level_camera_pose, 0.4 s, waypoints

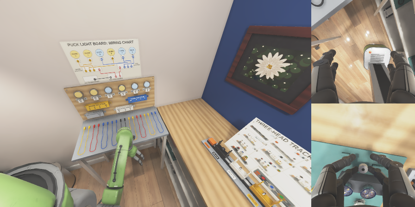R 604 735 -174, 0 100 0, -49 0 87, 33, tips 18 -25 147, 18 25 147, -18 18 148, -18 -19 148. L -161 713 317, 0 100 0, 98 0 -22, 126, tips 18 74 147, 18 -74 147, -18 -74 147, -18 74 147. Base. Camera 791, 0 62 79, 100 0 0
R651684206500600500451500587033t500500500i500500500m500500500r500500500 L460678329500600500598500478126t500500500i500500500m500500500r500500500 B500500500

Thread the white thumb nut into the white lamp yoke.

R651674206500600500451500587033m500495499r500505499
